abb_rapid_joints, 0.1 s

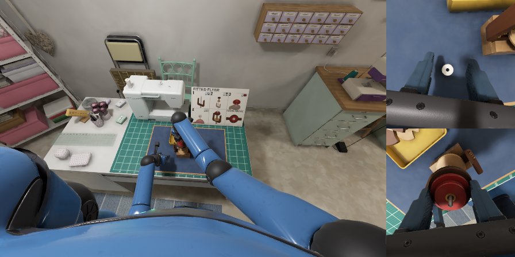R joints -38 36 55 0 -91 -121, 518 132 199, 0 0 -100, -36 -93 0, 57. L joints 12 -11 90 16 -48 151, 462 249 78, 54 -10 -84, -18 -98 0, 50. Torso joints 788. Base. Camera 101 9 977, 56 7 -83, 13 -99 0
T_ROB_R: MoveAbsJ [-38.3,35.7,55.2,0.2,-91.0,-120.8], vmax, fine, tool0;
T_ROB_R: g_MoveTo 56.8;
T_ROB_L: MoveAbsJ [11.9,-11.5,89.9,16.0,-48.3,150.6], vmax, fine, tool0;
T_ROB_L: g_MoveTo 49.7;
Set_torso [788.5];
Set_base [0.0,0.0,0.0];

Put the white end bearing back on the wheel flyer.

T_ROB_R: MoveAbsJ [-38.4,35.5,55.6,0.1,-91.0,-115.0], vmax, fine, tool0;
T_ROB_R: g_MoveTo 46.8;
T_ROB_L: MoveAbsJ [11.9,-11.1,88.4,16.3,-47.2,150.2], vmax, fine, tool0;
Set_base [-0.1,0.0,0.0];
